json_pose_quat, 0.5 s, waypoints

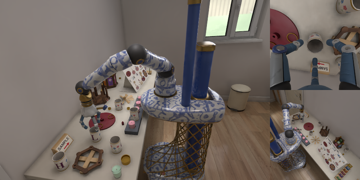R 472 318 923, -2 1 -100, 24 97 1, 73, tips 0 -44 146, 38 22 147, -39 22 147. Base. Camera 60 932 1491, 20 -87 -46, -98 -18 -8
{"arm": {"position": [0.472, 0.318, 0.923], "rotation": [0.011, -0.121, -0.993, -0.006], "gripper": 0.073, "thumb": [0.000, -0.044, 0.146], "index": [0.038, 0.022, 0.147], "middle": [-0.039, 0.022, 0.147]}, "base": [0.000, 0.000, 0.000]}

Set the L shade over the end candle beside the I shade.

{"arm": {"position": [0.475, 0.321, 0.889], "rotation": [0.015, -0.121, -0.993, -0.005], "gripper": 0.068, "thumb": [0.000, -0.043, 0.146], "index": [0.037, 0.021, 0.146], "middle": [-0.037, 0.021, 0.146]}}
